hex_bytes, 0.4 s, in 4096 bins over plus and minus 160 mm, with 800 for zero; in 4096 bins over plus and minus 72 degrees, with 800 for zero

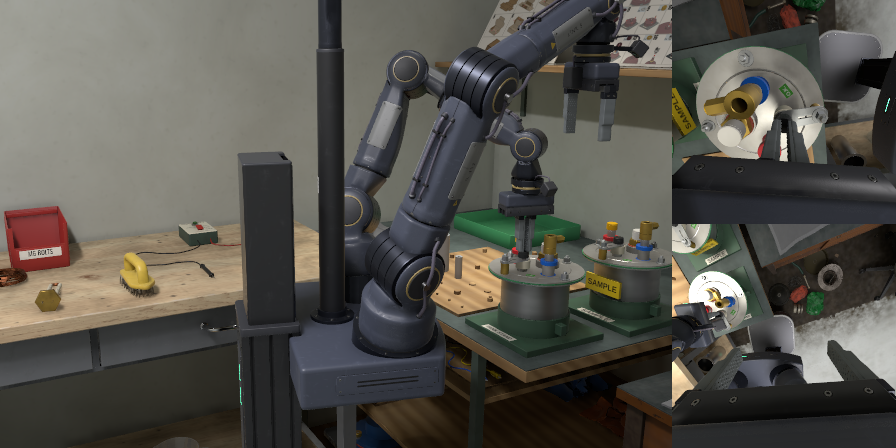R 454 160 1313, 0 100 0, 20 0 -98, 110. L 413 441 1539, 0 100 0, -98 0 -19, 8. Base. Camera 655, 0 25 97, 100 1 0

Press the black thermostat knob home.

8108018068008008000007FF7F276A800800800EB8800800800
